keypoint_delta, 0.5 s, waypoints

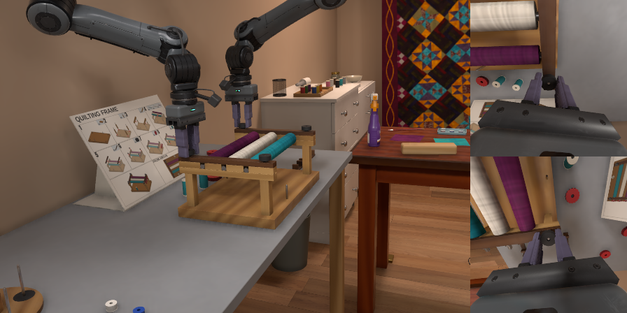R 8 283 1452, -1 100 0, -92 0 40, 28. L -136 286 1145, -1 100 0, -61 0 -79, 29. Base. Camera 1262, -2 26 97, 100 6 0

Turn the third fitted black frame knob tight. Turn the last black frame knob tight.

R501500499510500500488500503 L500500501496500488504500508 B500500500
